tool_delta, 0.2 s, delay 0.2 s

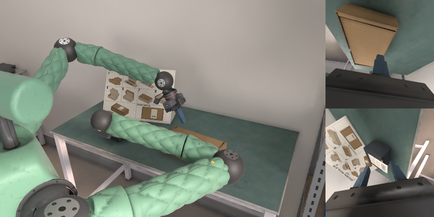R -251 647 1085, 3 63 78, -38 73 -57, 57. L 72 639 1117, 40 88 -25, 57 -3 82, 0. Camera 770, -2 45 89, 100 4 0

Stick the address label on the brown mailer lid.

R441506536508501509500 L500500500
